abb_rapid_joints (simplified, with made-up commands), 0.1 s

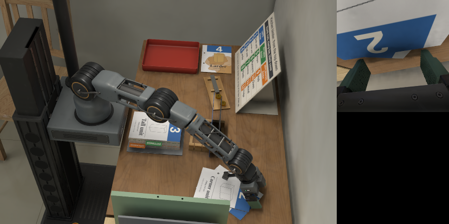R joints 21 79 40 9 34 -17, 729 -245 27, 46 -8 -88, 18 98 0, 94. Torso joints 519. Base. Camera 502 -1217 1464, -8 68 -73, 99 12 0
MoveAbsJ [21.4,79.4,39.6,9.2,34.0,-17.4], v10, fine, tool0;
g_MoveTo 94.0;
Set_torso [519.3];
Set_base [0.0,0.0,0.0];

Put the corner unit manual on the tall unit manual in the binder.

MoveAbsJ [21.9,73.0,53.0,14.8,27.8,-25.9], v600, fine, tool0;
Set_base [0.1,0.0,0.0];
